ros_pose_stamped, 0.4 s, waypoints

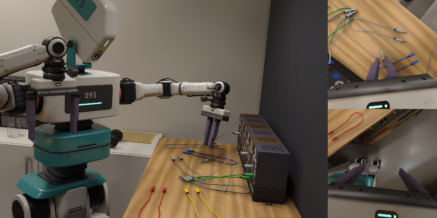R 279 -220 244, 0 0 -100, 0 -100 0, 128. L 262 565 90, -2 -21 -98, -100 8 1, 22. Base. Camera 1340 -817 552, -69 70 -18, 70 71 6
right_pose: {position: {x: 0.2794, y: -0.2204, z: 0.2438}, orientation: {x: -1.000, y: 0.000, z: 0.000, w: 0.000}}
right_gripper: {position: 0.1280}
left_pose: {position: {x: 0.2624, y: 0.5647, z: 0.0896}, orientation: {x: 0.676, y: -0.730, z: 0.067, w: 0.079}}
left_gripper: {position: 0.0223}
base: {forward: 0.0000, left: 0.0000, turn_left: 0.000}

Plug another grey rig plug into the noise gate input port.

right_pose: {position: {x: 0.2795, y: -0.2203, z: 0.2440}, orientation: {x: -1.000, y: 0.000, z: 0.000, w: 0.000}}
left_pose: {position: {x: 0.2615, y: 0.5633, z: 0.0143}, orientation: {x: 0.698, y: -0.708, z: 0.072, w: 0.074}}
base: {forward: -0.0001, left: -0.0001, turn_left: 0.000}
